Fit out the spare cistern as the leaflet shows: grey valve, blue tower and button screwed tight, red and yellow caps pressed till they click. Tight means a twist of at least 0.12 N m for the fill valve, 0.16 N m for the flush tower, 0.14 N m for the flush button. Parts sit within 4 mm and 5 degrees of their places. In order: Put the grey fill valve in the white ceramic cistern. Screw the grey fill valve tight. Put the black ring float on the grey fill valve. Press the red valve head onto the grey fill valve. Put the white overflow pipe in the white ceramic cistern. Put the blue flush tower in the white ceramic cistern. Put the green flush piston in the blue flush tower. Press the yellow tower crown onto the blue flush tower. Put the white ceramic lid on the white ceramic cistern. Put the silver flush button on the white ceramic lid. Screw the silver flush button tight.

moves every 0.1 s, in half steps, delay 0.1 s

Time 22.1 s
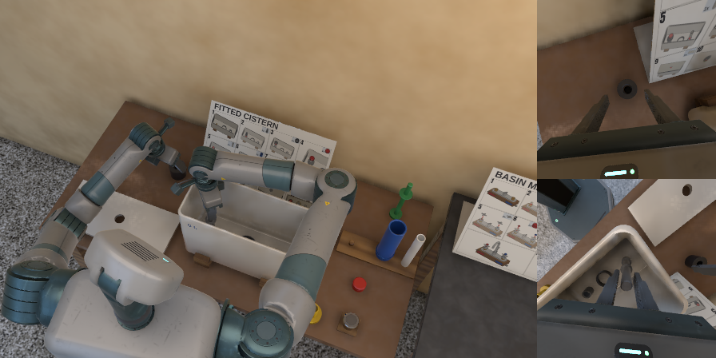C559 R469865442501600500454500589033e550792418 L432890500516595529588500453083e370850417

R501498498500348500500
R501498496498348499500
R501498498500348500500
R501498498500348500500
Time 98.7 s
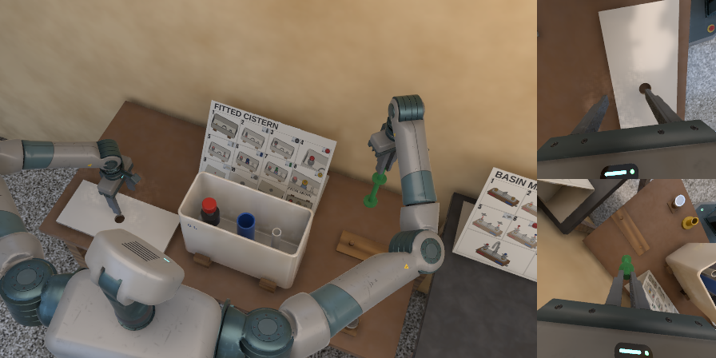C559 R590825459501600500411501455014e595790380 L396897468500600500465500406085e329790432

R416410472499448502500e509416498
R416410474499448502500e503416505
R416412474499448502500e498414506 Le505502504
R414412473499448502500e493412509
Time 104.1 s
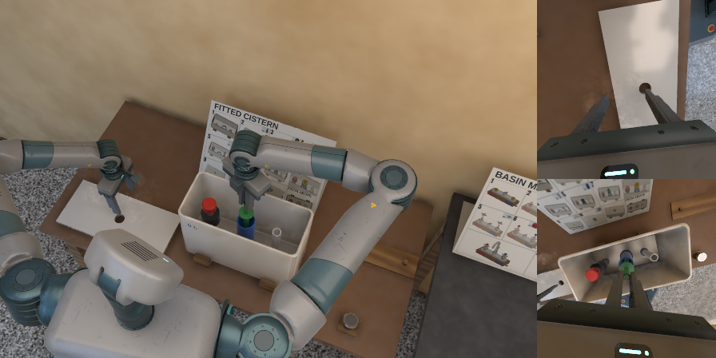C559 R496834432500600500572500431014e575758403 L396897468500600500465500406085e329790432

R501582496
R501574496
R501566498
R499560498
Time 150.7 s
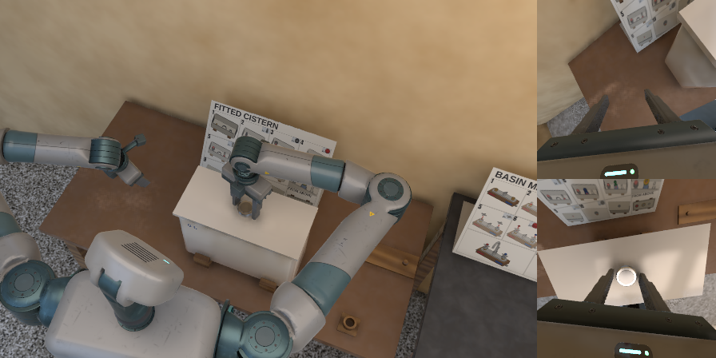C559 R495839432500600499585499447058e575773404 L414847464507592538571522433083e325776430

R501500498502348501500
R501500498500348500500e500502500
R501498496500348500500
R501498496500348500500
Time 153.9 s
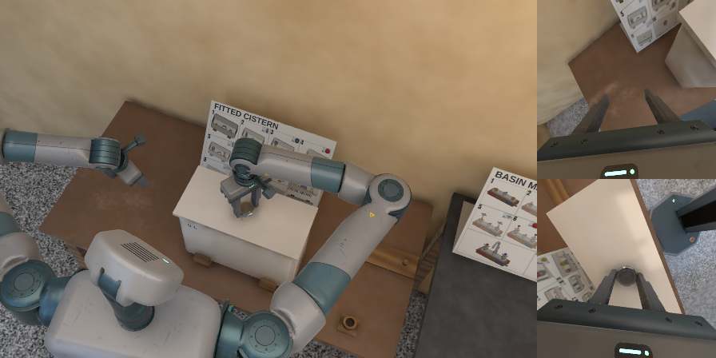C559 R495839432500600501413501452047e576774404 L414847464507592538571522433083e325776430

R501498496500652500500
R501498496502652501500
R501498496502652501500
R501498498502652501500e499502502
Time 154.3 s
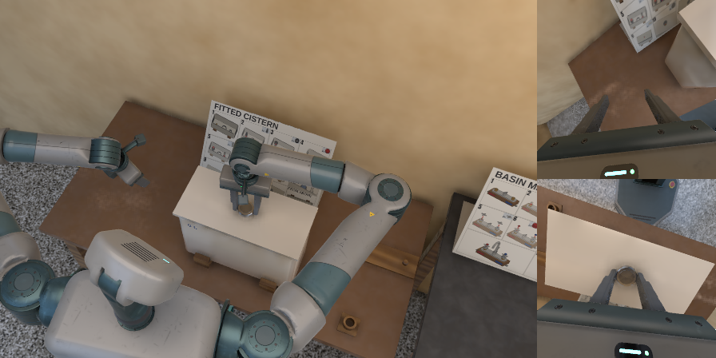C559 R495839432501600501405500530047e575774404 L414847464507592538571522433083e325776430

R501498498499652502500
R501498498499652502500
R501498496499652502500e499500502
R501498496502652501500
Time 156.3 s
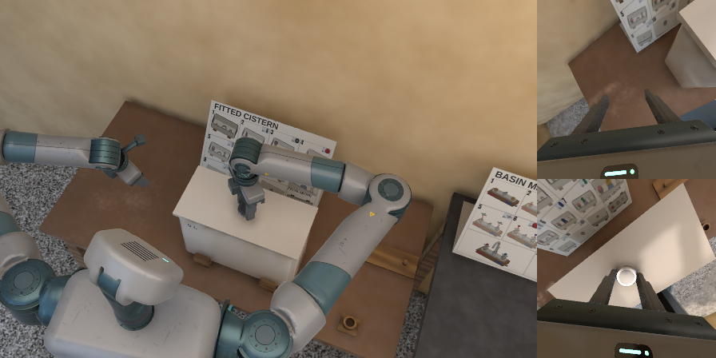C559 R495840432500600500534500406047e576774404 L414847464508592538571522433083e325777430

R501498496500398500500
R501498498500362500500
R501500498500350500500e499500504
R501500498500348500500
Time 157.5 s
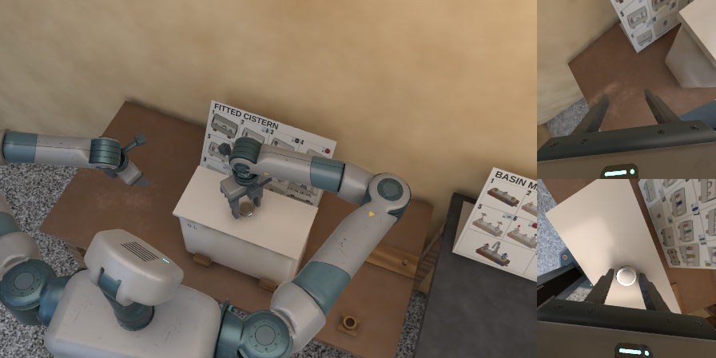C559 R496840432501600500576500565058e575774404 L414847464508592538571522433083e325778430

R501500498500344500500
R501498498500346500500
R501498498500346500500
R501498498500346500500
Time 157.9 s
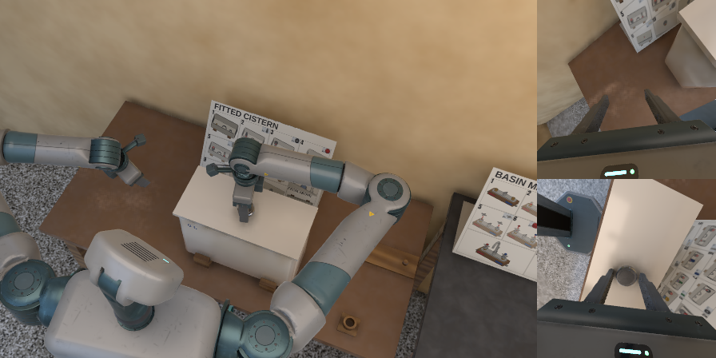C559 R495840432501600500503500600058e575774404 L414847464508592538571522433083e325778430

R501498498500346500500e502502501
R501498498500346500500
R501498498500346500500
R501498498500344500500e500498500
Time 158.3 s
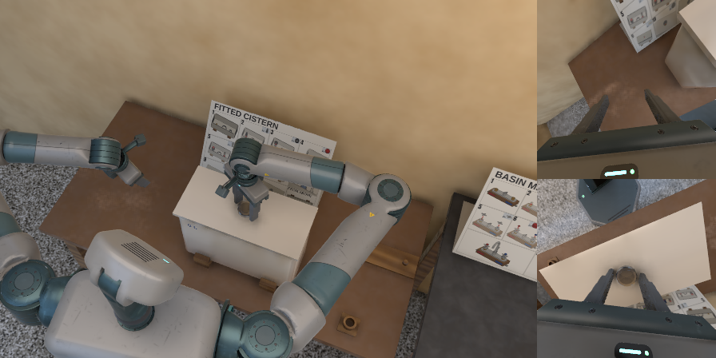C559 R495840432500600501429500570058e576774404 L414847464508592538571522433083e325778430

R501498496500344500500
R501498498501344498500
R501500496501346498500
R501500498501354498500
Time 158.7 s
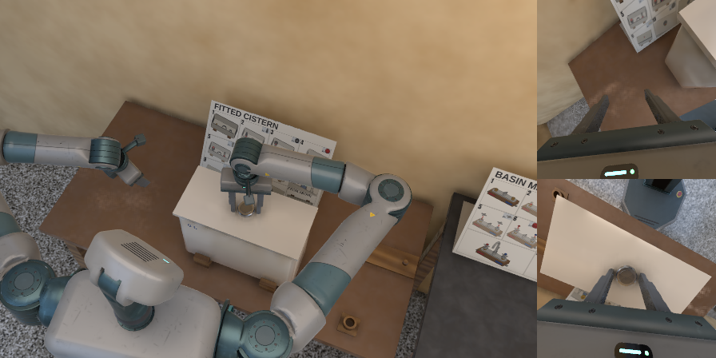C559 R495840432500600501400500494058e576774404 L414847464508592538571522433083e325778430

R501498498500392500500
R501498498500436500500
hold
hold
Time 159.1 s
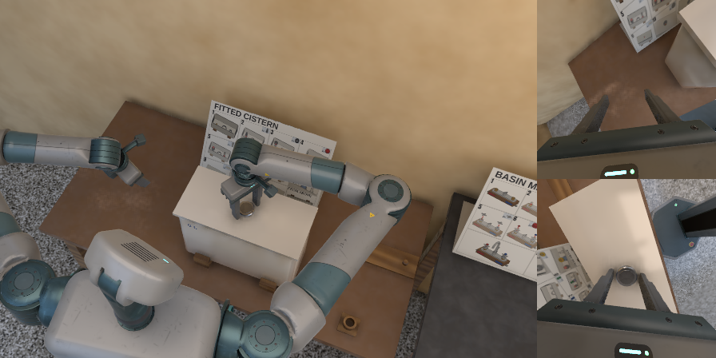C559 R495840432500600501424500435058e576775404 L414847464507592538571522433083e325778430

hold
hold
R501498498500542500488e499494502
R501498498500584500500
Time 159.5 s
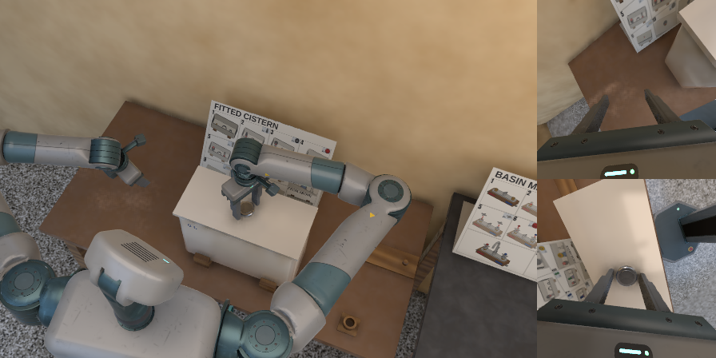C559 R495840432500600501426500432058e576775404 L414847464508592538571522433083e325778430

R501498498500620500500
R501498498500636500497
R501498498500640500500
R501498498500642500500e502500501
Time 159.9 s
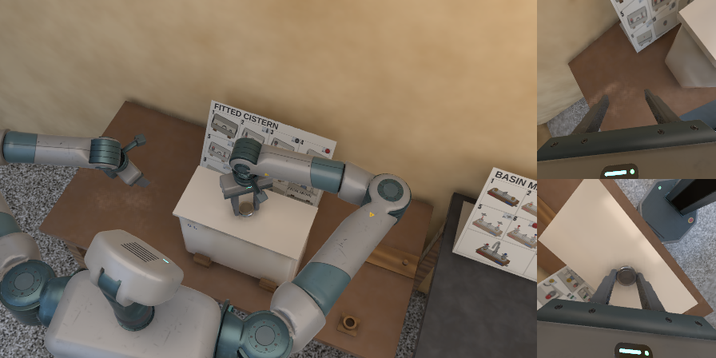C559 R495840432500600500403500477047e575774404 L414847464508592538571522433083e325778430

R501498498502642501496
R501498498502642501509
R501498498502640501490e499498502
R501498498500640500500
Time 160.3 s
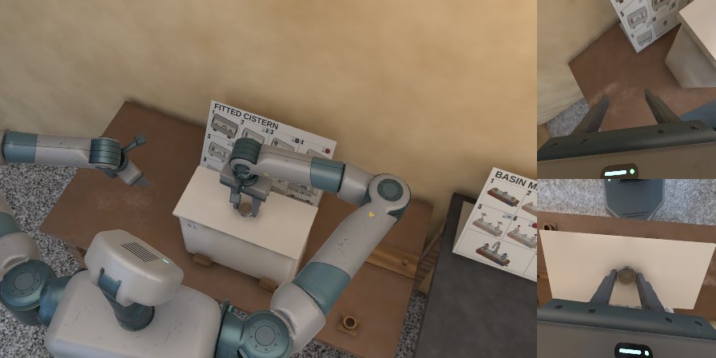C559 R495840432501600500414500550046e575774404 L414847464508592538571522433083e325778430

R501498498500640500500
R501498496500642500500
R501498496502642501500e499500502
R501498496500622500500
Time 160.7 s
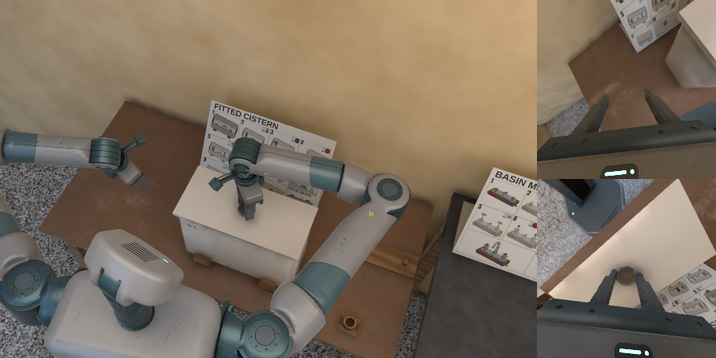C559 R495840432501600500471500596046e575774404 L414847464507592538571522433083e325778430

R501498496500582500500
hold
hold
hold
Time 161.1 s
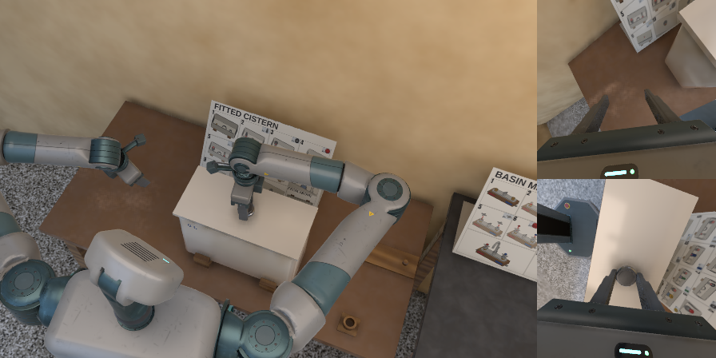C559 R495840432501600500524500597046e575774404 L414847464508592538571522433083e325778430

hold
hold
R501498498500500500512
hold
hold
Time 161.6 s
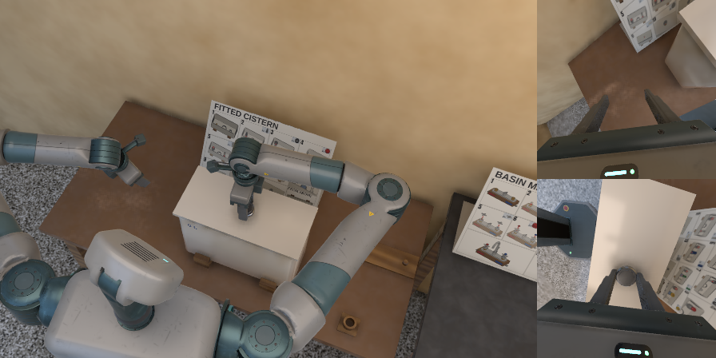C559 R495840432501600500525500597051e575774404 L414847464508592538571522433083e325778430

hold
hold
hold
R501498498500542500488
R501498498502584501500
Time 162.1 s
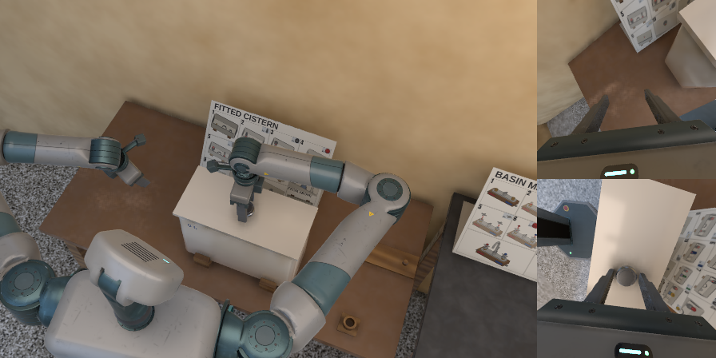C559 R495840432501600500526500597058e575774404 L414847464507592538571522433083e325778430

R501500498502620501500
R501500498502636501500
R501500496500640500500e502498501
R501498496500642500497
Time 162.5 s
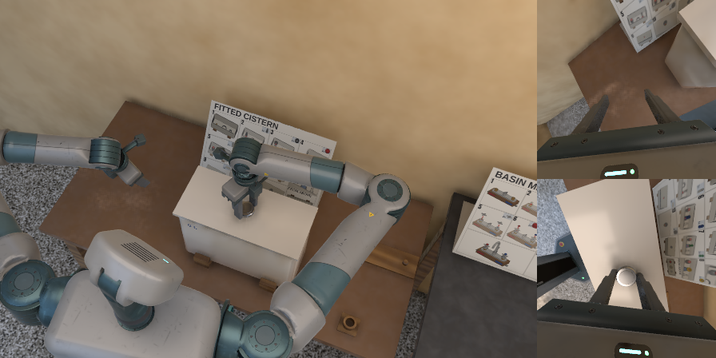C559 R495840432500600500576500565048e575774404 L414847464508592538571522433083e325778430

R501498496500644500507
R501498498500638500500
R501498498500602500500
hold
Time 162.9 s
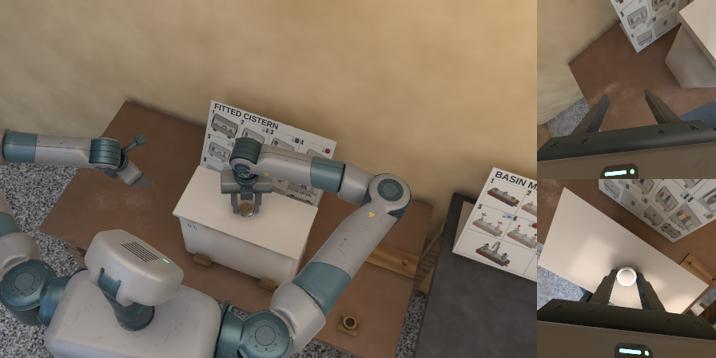C559 R495840432500600500600500497048e575774404 L414847464507592538571522433083e325778430

hold
hold
hold
hold
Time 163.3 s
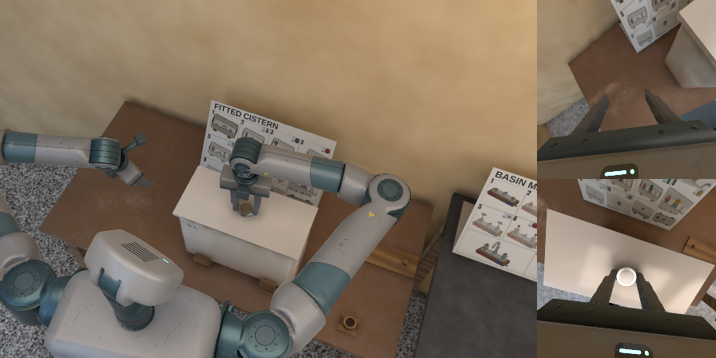C559 R495840432500600500598500480047e575774404 L414847464507592538571522433083e325778430

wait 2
R501498498500514500500
R501498498500528500500
R501498498500542500500
R501498496500550500500
R501498496500554500500
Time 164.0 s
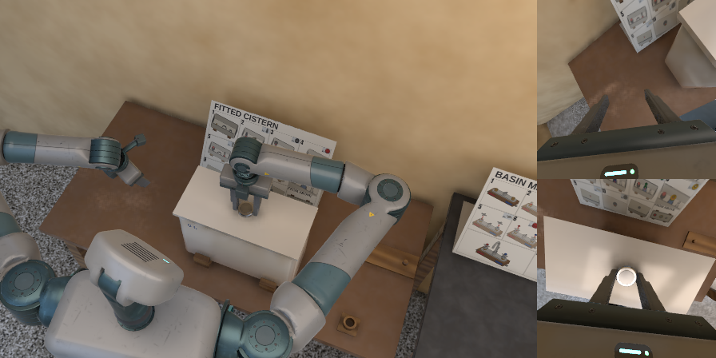C559 R495840432500600500595500470048e575774404 L414847464507592538571522433083e325778430

R501498496500552500500
R501500498501544498500
R501500498501532498500
hold
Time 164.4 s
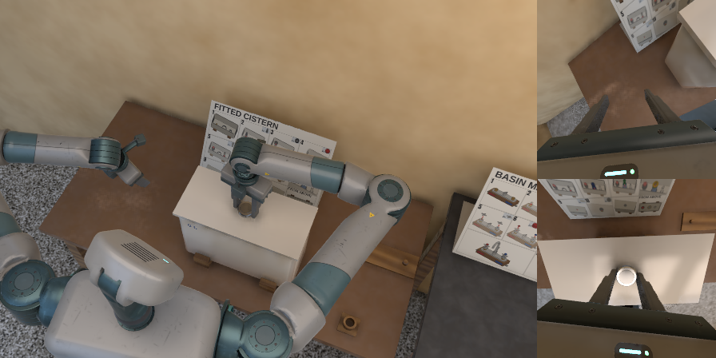C559 R495840432500600499584500446047e575775404 L414847464508592538571522433083e325778430

hold
hold
hold
hold
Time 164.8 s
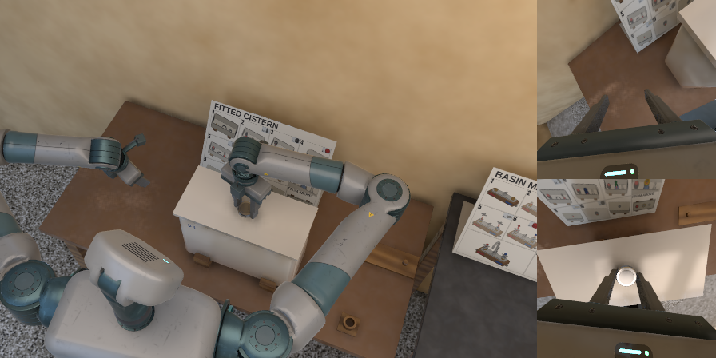C559 R495840432501600500580499439047e575775404 L414847464507592538571522433083e325778430

R501498498500502500511
hold
hold
hold
R501486496502500501500e502490499
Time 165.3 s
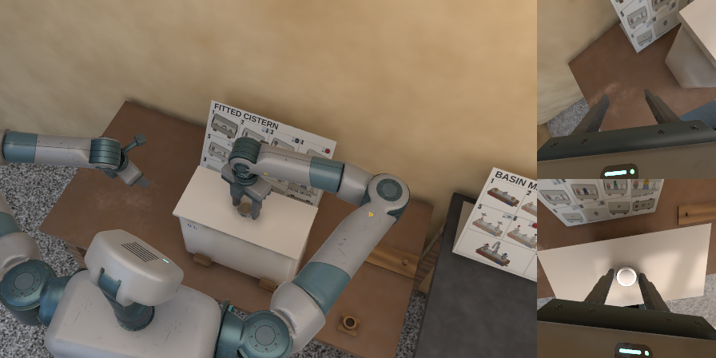C559 R495840432501600500579499439058e575775404 L414847464507592538571522433083e325778430

R501466496504500501500e503476497
R501436490512500501507e513460489
R502410478524500503500e523444477
R505400454534500504508e535438464
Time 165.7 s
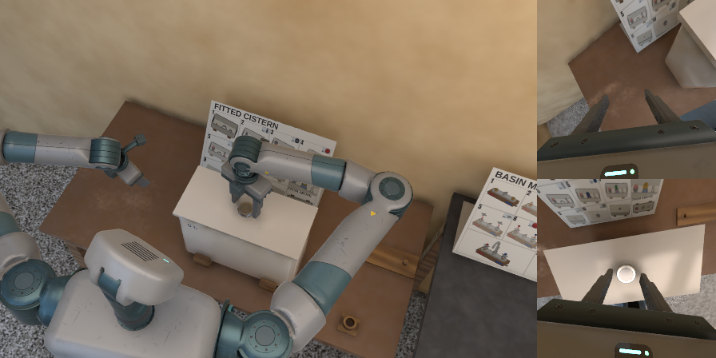C559 R495835432500600503579501439065e576772404 L414847464507592538571522433083e325778430

R509408426540500505500e540438453
R510424407542500506500
R509446417534500504500
R507468446
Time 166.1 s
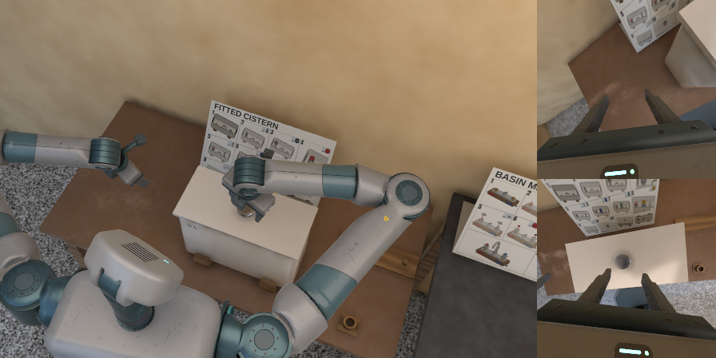C559 R497821421498597524579517441071e581762398 L414847464508592538571522433083e325778430

R503486474
R500496492500500500503
hold
hold
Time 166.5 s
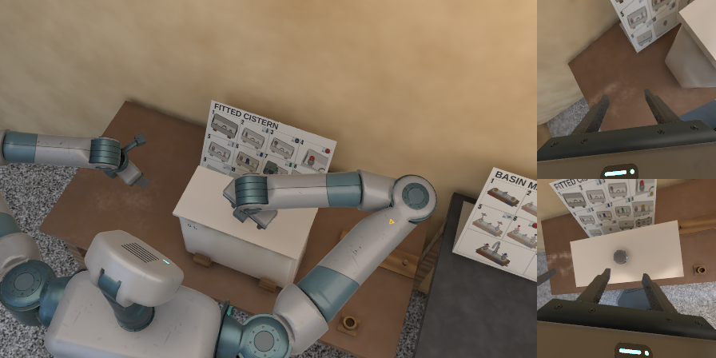C559 R497818417497595530579521442074e583759395 L414847464507592538571522433083e325778430

hold
hold
hold
hold
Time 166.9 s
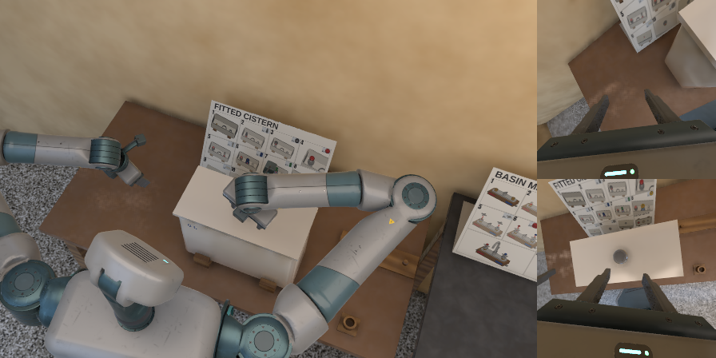C559 R497818417497595530579520442074e583759395 L414847464507592538571522433083e325778430

hold
hold
hold
hold
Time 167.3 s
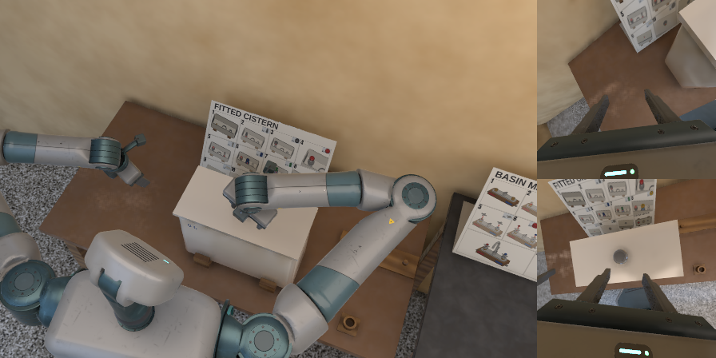C559 R497818417497595530579520442074e583759395 L414847464507592538571522433083e325778430

hold
hold
hold
hold
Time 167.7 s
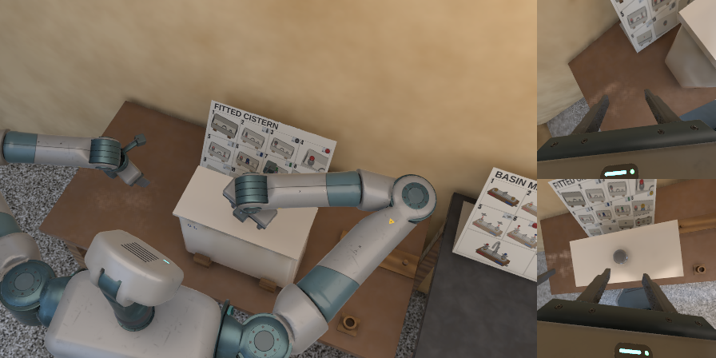C559 R497818417497595530579520442074e583759395 L414847464507592538571522433083e325778430

done
